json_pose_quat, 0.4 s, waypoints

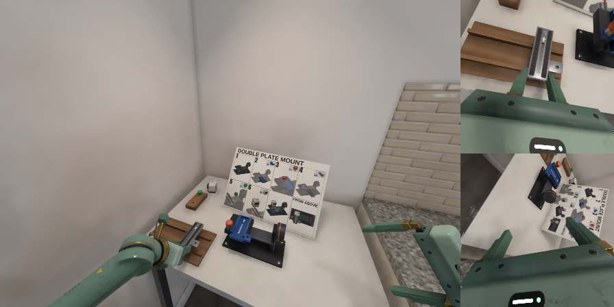R 470 -230 228, 42 61 -67, 53 43 73, 110. L 506 288 54, 71 -8 -70, -13 -99 -1, 38. Base. Head 15 23. Camera 151 24 574, 89 23 -39, 25 -97 0
{"right": {"position": [0.470, -0.230, 0.228], "rotation": [0.084, 0.354, 0.841, 0.399], "gripper": 0.110}, "left": {"position": [0.506, 0.288, 0.054], "rotation": [0.019, 0.921, -0.061, 0.385], "gripper": 0.038}, "base": [0.000, 0.000, 0.000], "head": [0.257, 0.401]}

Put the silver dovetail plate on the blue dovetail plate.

{"left": {"position": [0.449, 0.169, 0.111], "rotation": [0.021, 0.920, -0.066, 0.385], "gripper": 0.025}}
